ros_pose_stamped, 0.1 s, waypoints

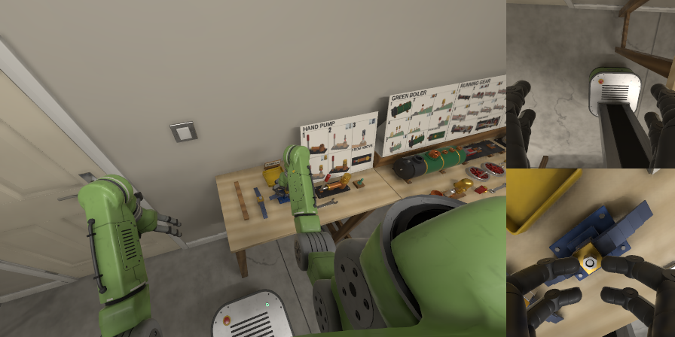R 486 -303 49, 0 0 -100, -58 -82 0, 20, tips 18 -18 130, 18 18 131, -18 18 130, -18 -17 130. L 402 221 173, 0 0 -100, 0 -100 0, 126, tips 18 74 147, 18 -74 147, -18 -74 147, -18 74 147. Base. Camera 106 -23 771, 61 -19 -77, -30 -95 0
right_pose: {position: {x: 0.4858, y: -0.3031, z: 0.0491}, orientation: {x: -0.953, y: 0.304, z: 0.000, w: 0.000}}
right_gripper: {position: 0.0197}
right_thumb: {thumb_x: 0.0180, thumb_y: -0.0176, thumb_z: 0.1305}
right_index: {index_x: 0.0184, index_y: 0.0181, index_z: 0.1305}
right_middle: {middle_x: -0.0184, middle_y: 0.0179, middle_z: 0.1301}
right_ring: {ring_x: -0.0184, ring_y: -0.0174, ring_z: 0.1303}
left_pose: {position: {x: 0.4020, y: 0.2214, z: 0.1729}, orientation: {x: -1.000, y: 0.000, z: 0.001, w: 0.000}}
left_gripper: {position: 0.1261}
left_thumb: {thumb_x: 0.0184, thumb_y: 0.0740, thumb_z: 0.1466}
left_index: {index_x: 0.0184, index_y: -0.0741, index_z: 0.1465}
left_middle: {middle_x: -0.0184, middle_y: -0.0741, middle_z: 0.1465}
left_ring: {ring_x: -0.0184, ring_y: 0.0741, ring_z: 0.1465}
base: {forward: 0.0000, left: 0.0000, turn_left: 0.000}

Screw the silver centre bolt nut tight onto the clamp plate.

right_pose: {position: {x: 0.4875, y: -0.3014, z: 0.0472}, orientation: {x: -0.941, y: 0.338, z: 0.001, w: 0.000}}
right_gripper: {position: 0.0095}
right_thumb: {thumb_x: 0.0180, thumb_y: -0.0126, thumb_z: 0.1305}
right_index: {index_x: 0.0184, index_y: 0.0131, index_z: 0.1305}
right_middle: {middle_x: -0.0184, middle_y: 0.0139, middle_z: 0.1301}
right_ring: {ring_x: -0.0184, ring_y: -0.0124, ring_z: 0.1303}
left_pose: {position: {x: 0.4021, y: 0.2214, z: 0.1728}, orientation: {x: -1.000, y: 0.000, z: 0.000, w: 0.000}}
base: {forward: 0.0005, left: 0.0008, turn_left: -0.001}
